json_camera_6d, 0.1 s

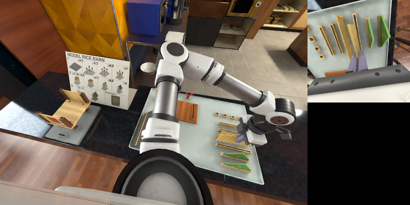R 380 164 540, 1 61 79, -20 78 -60, 4. Base. Head 8 52. Camera 650, 0 -61 -79
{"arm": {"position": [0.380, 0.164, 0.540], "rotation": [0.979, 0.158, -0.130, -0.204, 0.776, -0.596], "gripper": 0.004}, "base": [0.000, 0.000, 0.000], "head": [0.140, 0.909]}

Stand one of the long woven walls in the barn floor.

{"arm": {"position": [0.338, 0.134, 0.526], "rotation": [0.992, 0.093, -0.081, -0.123, 0.784, -0.609], "gripper": 0.000}, "base": [0.000, 0.000, 0.000], "head": [0.139, 0.909]}
